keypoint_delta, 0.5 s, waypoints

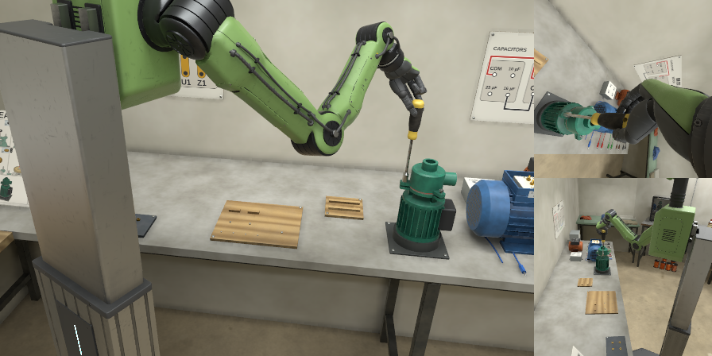R 382 383 1135, 47 81 -35, 48 10 87, 30, tips 15 24 125, 24 68 126, 6 69 125, -10 40 66. Base. Camera 767, 1 46 89, 100 -2 0

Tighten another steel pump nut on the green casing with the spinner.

R559481485384540556392537498t502522494i499488497m499490497r500500495 B500500500
